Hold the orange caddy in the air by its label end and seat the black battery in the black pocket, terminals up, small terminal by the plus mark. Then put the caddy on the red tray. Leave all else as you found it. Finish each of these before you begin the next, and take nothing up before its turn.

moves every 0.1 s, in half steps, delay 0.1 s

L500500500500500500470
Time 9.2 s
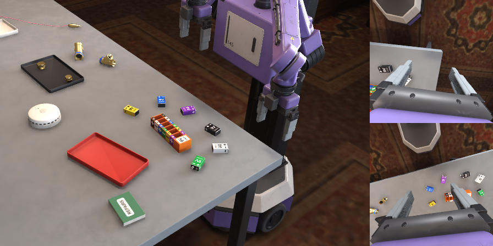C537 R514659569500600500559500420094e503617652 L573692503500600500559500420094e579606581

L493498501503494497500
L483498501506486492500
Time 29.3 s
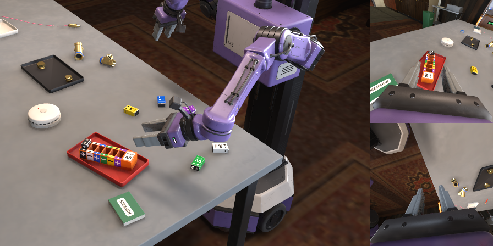C537 R486673607474589536418499442038e510606668 L479683479411539524526501596055e569639535

hold
hold
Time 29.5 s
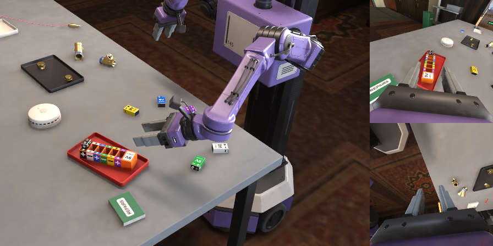C537 R486673607474589536418499442038e510606668 L479683479411539524526501596055e569639535

hold
hold
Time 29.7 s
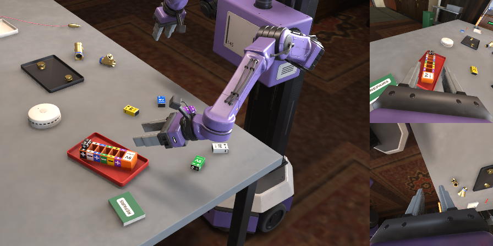C537 R486673607474589536418499442038e510606668 L479683479411539524526501596055e569639535

hold
hold
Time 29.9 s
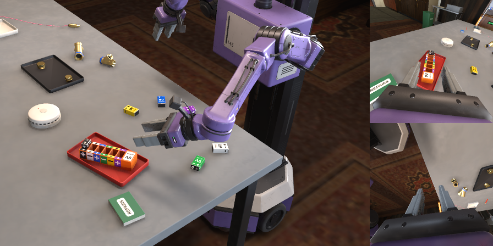C537 R486673607474589536418499442038e510606668 L479683479411539524526501596055e569639535

done
